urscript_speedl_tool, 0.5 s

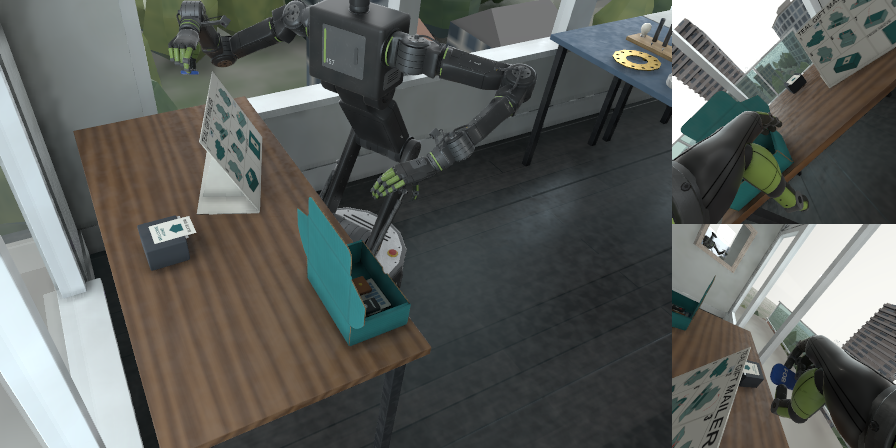R -400 776 1507, 0 85 -52, -2 -52 -85, 15, tips 16 26 106, 17 66 108, 6 45 64, -10 42 57, -22 41 52. L 197 975 1227, -32 94 -9, 91 33 23, 96, tips 15 17 120, 21 -110 121, 4 -111 123, -12 -111 119, -28 -108 100. Base. Camera 1134, 2 66 75, 100 -3 0

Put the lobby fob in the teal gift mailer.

speedl(in_tool([0.001, 0.000, -0.001, 0.00, 0.00, 0.00]), a=5) # right
rq_move(255) # right
set_thumb([0.000, 0.000, 0.000]) # right
set_index([0.000, 0.000, 0.000]) # right
set_middle([0.000, 0.000, 0.000]) # right
set_ring([0.000, 0.000, 0.000]) # right
set_little([0.000, 0.000, 0.000]) # right
speedl(in_tool([0.000, 0.001, 0.000, 0.00, 0.00, 0.00]), a=5) # left
rq_move(0) # left
set_thumb([0.000, 0.000, 0.000]) # left
set_index([0.000, 0.000, 0.000]) # left
set_middle([0.000, 0.000, 0.000]) # left
set_ring([0.000, 0.000, 0.000]) # left
set_little([0.000, 0.000, 0.000]) # left
set_base([0.053, 0.265, -0.193])
